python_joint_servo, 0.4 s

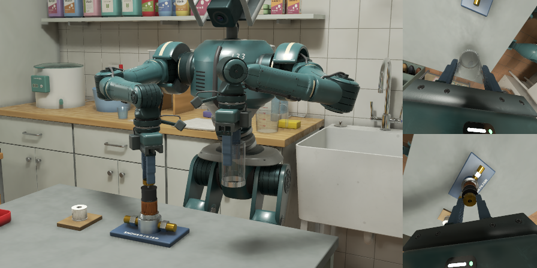R joints 84 8 -86 66 -96 90 -81, 536 -8 157, 0 0 -100, 66 75 0, 29. L joints 82 40 -71 90 -97 104 145, 507 209 227, -1 1 -100, -99 -12 0, 56. Torso joints 442. Base. Camera 1613 687 528, -87 -44 -20, -45 89 0
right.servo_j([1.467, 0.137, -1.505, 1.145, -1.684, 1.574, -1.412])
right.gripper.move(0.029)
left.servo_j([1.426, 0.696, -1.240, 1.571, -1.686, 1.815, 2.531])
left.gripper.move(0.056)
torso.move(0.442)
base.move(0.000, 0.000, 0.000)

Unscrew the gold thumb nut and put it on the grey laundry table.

right.servo_j([1.479, 0.215, -1.462, 1.304, -1.681, 1.630, -1.221])
right.gripper.move(0.000)
left.servo_j([1.426, 0.695, -1.240, 1.572, -1.686, 1.815, 2.532])
left.gripper.move(0.046)
